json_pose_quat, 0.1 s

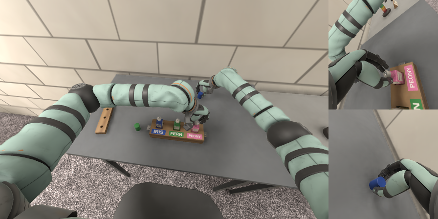R 663 -123 30, 0 1 -100, 81 59 1, 23, tips 13 21 104, 20 57 105, 6 58 105. L 416 -82 100, 0 0 -100, -48 87 0, 22, tips 12 -22 104, 20 -57 105, 5 -57 105. Base. Head 8 45. Camera 133 11 525, 61 10 -78, 14 -99 -2
{"right": {"position": [0.663, -0.123, 0.030], "rotation": [0.001, 0.455, 0.890, 0.003], "gripper": 0.023, "thumb": [0.013, 0.021, 0.104], "index": [0.020, 0.057, 0.105], "middle": [0.006, 0.058, 0.105]}, "left": {"position": [0.416, -0.082, 0.100], "rotation": [0.001, -0.250, 0.968, 0.002], "gripper": 0.022, "thumb": [0.012, -0.022, 0.104], "index": [0.020, -0.057, 0.105], "middle": [0.005, -0.057, 0.105]}, "base": [0.000, 0.000, 0.000], "head": [0.138, 0.787]}

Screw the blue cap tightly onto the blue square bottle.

{"right": {"gripper": 0.017, "thumb": [0.013, 0.028, 0.102], "index": [0.020, 0.053, 0.104], "middle": [0.006, 0.056, 0.104]}, "left": {"gripper": 0.024, "thumb": [0.013, -0.021, 0.104], "middle": [0.005, -0.058, 0.105]}}
